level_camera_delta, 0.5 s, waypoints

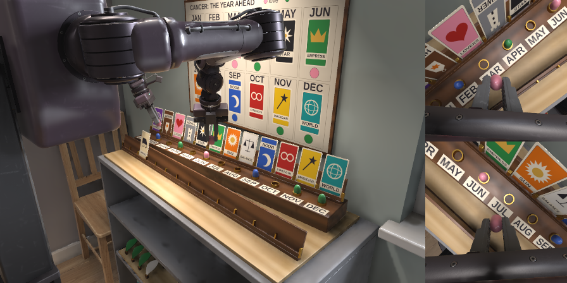R -12 366 1000, 0 97 22, 100 0 0, 17. L -238 365 1223, 39 92 0, 0 0 -100, 17. Base. Camera 1428, -1 36 93, 100 2 0

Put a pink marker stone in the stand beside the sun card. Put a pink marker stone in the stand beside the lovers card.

R502500497500500500483 L502499497500500500483 B500499500
